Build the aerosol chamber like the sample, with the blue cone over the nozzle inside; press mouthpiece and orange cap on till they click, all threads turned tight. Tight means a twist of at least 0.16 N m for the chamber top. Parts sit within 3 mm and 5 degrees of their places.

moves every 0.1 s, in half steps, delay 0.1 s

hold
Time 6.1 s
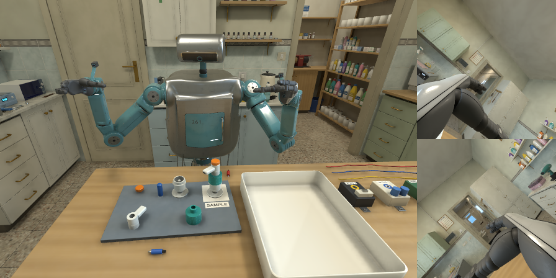C525 R401537420576493435435493425096t515488623i524605624m506606625e380613491 L549536413408489463461534586096t515512623i521394624m504394625e593617482

hold
Ri501500500
Ri502500500m501500500
Rm502500500
Rm502500500
hold
Ri501500500
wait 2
R502498500
R508494500498496496500
R518484501496488488500e500498496
R530472503493480478500e498496494
R540462504491472470500e496494490
R548452510491464462500e495492486
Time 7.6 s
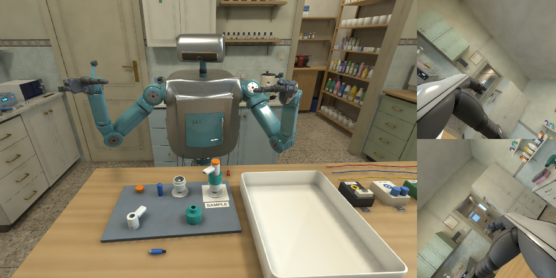C525 R406532421581482444442497418096t515488623i524605624m506606625e379612489 L549536413408489463461534586096t515512623i521394624m504394625e593617482

R553444514492454452500e495490484
R551436522494446444500e495488482
R547430526500438436500e495488480
R539426529505430428500e495484478
R525426527511422422500e495484478
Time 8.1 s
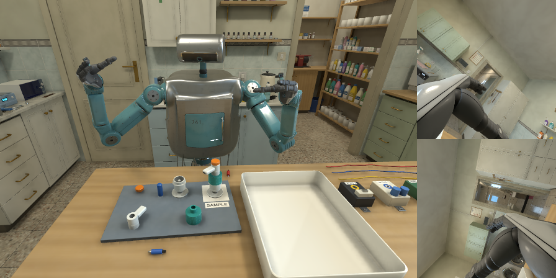C525 R419514427578439484489511401096t515488623i524605624m506606625e378608484 L549536413408489463461534586096t515512623i521394624m504394625e593617482

R509430522519416415500e495484478
R492434508527410411500e493482478
R478444491535406409500e493478478
R463458469540404406500e493478478
R456476448546404404500
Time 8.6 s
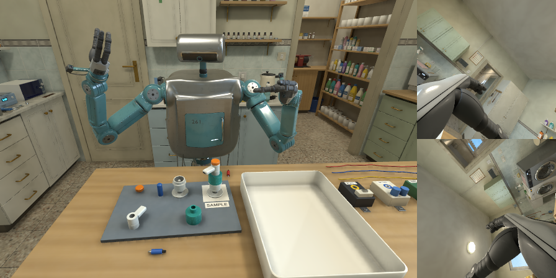C525 R415495430511401503571505430096t515488623i524605624m506606625e376603478 L549536413408489463461534586096t515512623i521394624m504394625e593617482

R453496424550406402500e491476480
R456520406554410400500e491474482
R460544393556416398500e491474484
R468568387556426398500e490472488
R476590389556438400500e492472490
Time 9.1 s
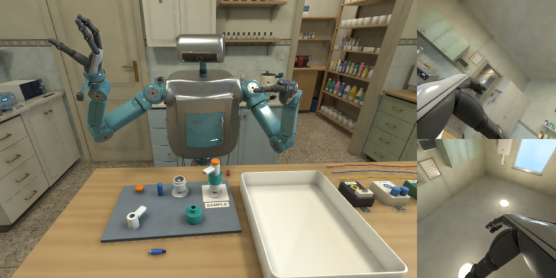C525 R402501404449437441582444489096t515488623i524605624m506606625e374596473 L549536413408489463461534586096t515512623i521394624m504394625e593617481

R484608399556450400500e492474490
R489622412554462404500e492476492
R493630428553474410500e492476494
R494628446551486416500e492476494
R495624464547496424500e494478494
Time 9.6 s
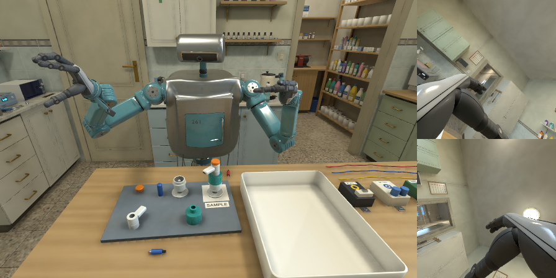C525 R399534380458519411517406472096t515488623i524605624m506606625e372591471 L549536413408489463461534586096t515512623i521394624m504394625e593617482

R495616480542504434500e494480496
R496606492536510445500e496484496
R494592500532514455500e496486496
R494574506527514463500e498488496
R494558508521512473500e498490498
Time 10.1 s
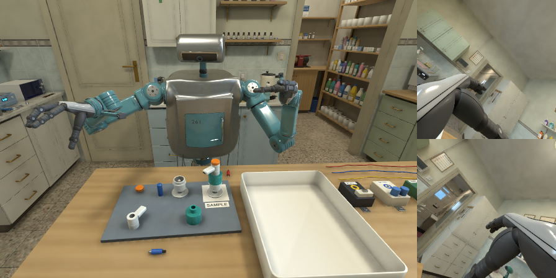C525 R398564377476565428467425443096t515488623i524605624m506606625e371587471 L549536413408489463461534586096t515512623i521394624m504394625e593617482

R494542508515510481500e500496498
R496524504510506490500e500496498
R500510502e500496498
hold
R500500500500500500500
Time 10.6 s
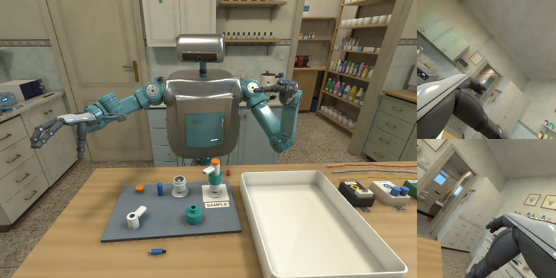C525 R397572379480574436454435439096t515488623i524605624m506606625e371586471 L549536413408489463461534586096t515512623i521394624m504394625e593617481

R500498500
hold
R506502502502498500500t500504501i500492501m500496500
R516506503506496502500t500509501i500487501m500490500
R530510507510492506500t500512501i500486500m500488500
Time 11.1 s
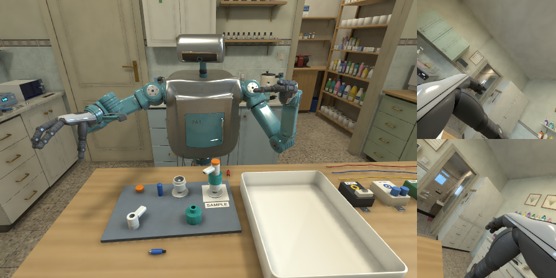C525 R399573379481575437455436437092t515492624i524597626m506602625e371586470 L549536413408489463461534586096t515512623i521394624m504394625e593617481

R544512510516486507500t500513500i500489500m500488500
R555516514520482507500t500512500i500488500m500488500
R565520516522480507500t500512500i500487500m500488500
R569522515524478509500t500513500i500488500m500488500
R571524517524476509500t500511500i500488500m500488500
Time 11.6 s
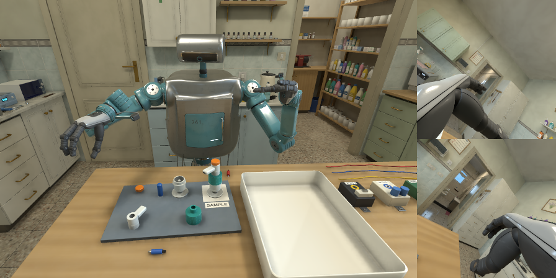C525 R414578383484584449471446421053t515512624i524577625m506582625e376588463 L549536413408489463461534586096t515512623i521394624m504394625e593617481

R569526517524476507500t500510500i500495500m500488500
R567530515524474505500t500509500i500496500m500495500
R567532515524474505500t500503500i500498500m500495500e523502473
R565534516520474503500t500503500
R565536516516474503500t500506499i499496499m500495499
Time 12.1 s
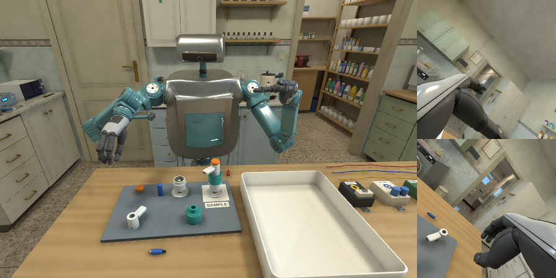C525 R431586388489593464493463407032t515522625i524570625m506570625e383589455 L549536413408489463461534586096t515512623i521394624m504394625e593617481

R563538516514474501500t500501500i500499500m500499500
R563540516514474501500t499500500i500501500
R561542516516474499500t500499500
R561542514522472499500i500501500
R558542512530472499500
